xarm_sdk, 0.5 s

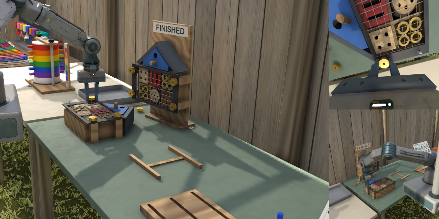R 478 387 95, 0 0 -100, -100 3 0, 27. Base. Camera 119 -1332 597, 36 88 -30, 93 -37 3
arm.set_servo_cartesian([477.7, 386.7, 95.0, 179.9, 0.3, -91.8])
arm.set_gripper_position(208)
base.move(0.0, 0.0, 0.0)

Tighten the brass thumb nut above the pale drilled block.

arm.set_servo_cartesian([477.1, 386.7, 98.3, 179.9, 0.3, -92.8])
arm.set_gripper_position(309)
